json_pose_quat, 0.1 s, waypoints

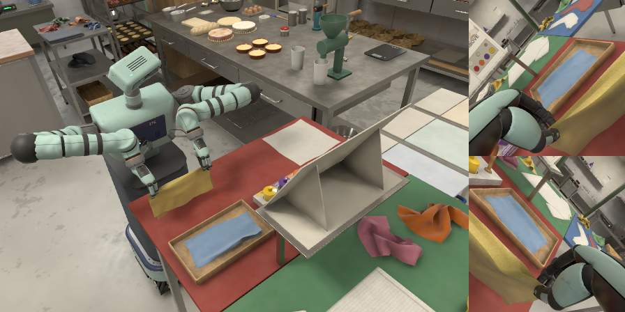R 455 -129 982, 0 0 -100, 100 -1 0, 1, tips 13 33 103, 18 45 104, 3 48 104. L 454 84 982, 0 0 -100, -100 1 0, 0, tips 13 -34 103, 18 -47 104, 3 -48 104. Base. Camera 1370 -368 1828, -66 43 -62, 59 80 -7
{"right": {"position": [0.455, -0.129, 0.982], "rotation": [0.002, -0.709, -0.705, 0.001], "gripper": 0.001, "thumb": [0.013, 0.033, 0.103], "index": [0.018, 0.045, 0.104], "middle": [0.003, 0.048, 0.104]}, "left": {"position": [0.454, 0.084, 0.982], "rotation": [0.003, 0.705, -0.709, 0.001], "gripper": 0.000, "thumb": [0.013, -0.034, 0.103], "index": [0.018, -0.047, 0.104], "middle": [0.003, -0.048, 0.104]}, "base": [0.000, 0.000, 0.000]}

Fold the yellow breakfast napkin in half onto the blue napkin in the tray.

{"right": {"position": [0.469, -0.117, 0.996], "rotation": [0.004, -0.710, -0.704, 0.002], "gripper": 0.000, "thumb": [0.014, 0.039, 0.101], "index": [0.017, 0.041, 0.102], "middle": [0.003, 0.047, 0.104]}, "left": {"position": [0.468, 0.096, 0.995], "rotation": [-0.002, 0.705, -0.709, -0.002], "thumb": [0.014, -0.040, 0.101], "index": [0.018, -0.043, 0.103], "middle": [0.004, -0.046, 0.103]}, "base": [0.000, -0.001, 0.000]}
